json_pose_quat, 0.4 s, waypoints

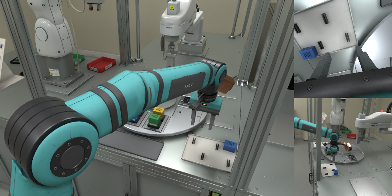R 621 -521 99, 0 1 -100, 42 91 1, 58. Base. Camera -47 -308 647, 84 0 -54, 0 -100 0
{"arm": {"position": [0.621, -0.521, 0.099], "rotation": [0.001, -0.213, -0.977, -0.004], "gripper": 0.058}, "base": [0.000, 0.000, 0.000]}

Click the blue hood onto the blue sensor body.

{"arm": {"position": [0.579, -0.634, 0.064], "rotation": [0.000, -0.224, -0.975, -0.001]}}
